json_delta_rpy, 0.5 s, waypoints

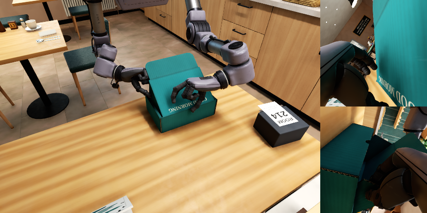R 480 -119 109, 90 23 -36, -18 97 17, 0, tips 15 40 123, 21 52 123, 5 54 124, -12 43 56, -28 41 50. L 586 -26 109, 12 -58 -80, 43 76 -49, 64, tips 14 -7 124, 24 -87 126, 5 -87 126, -11 -40 66, -27 -38 59. Base. Camera 1068 -271 567, -72 23 -66, 34 94 -4

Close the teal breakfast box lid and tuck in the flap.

{"right": {"position": {"x": -0.2, "y": 0.2, "z": -0.6}, "rotation": {"roll": 0.2, "pitch": 0.1, "yaw": 0.0}, "thumb": {"thumb_x": 8.8, "thumb_y": 23.2, "thumb_z": -10.4}, "index": {"index_x": -1.0, "index_y": -12.6, "index_z": -6.2}, "middle": {"middle_x": 0.0, "middle_y": -9.4, "middle_z": -4.6}, "ring": {"ring_x": 0.2, "ring_y": 0.1, "ring_z": 0.0}, "little": {"little_x": 0.4, "little_y": -0.7, "little_z": 0.3}}, "left": {"position": {"x": -4.4, "y": -3.4, "z": -4.8}, "rotation": {"roll": 0.0, "pitch": -0.1, "yaw": 0.1}, "grip": 0.93, "thumb": {"thumb_x": 0.6, "thumb_y": 12.6, "thumb_z": 0.0}, "index": {"index_x": 1.3, "index_y": -12.0, "index_z": 0.0}, "middle": {"middle_x": 0.0, "middle_y": -12.3, "middle_z": 0.0}, "ring": {"ring_x": -0.2, "ring_y": 0.0, "ring_z": 0.1}, "little": {"little_x": -0.3, "little_y": 0.1, "little_z": -0.8}}, "base": {"forward": -0.1, "left": 0.0, "turn_left": 0.0}}
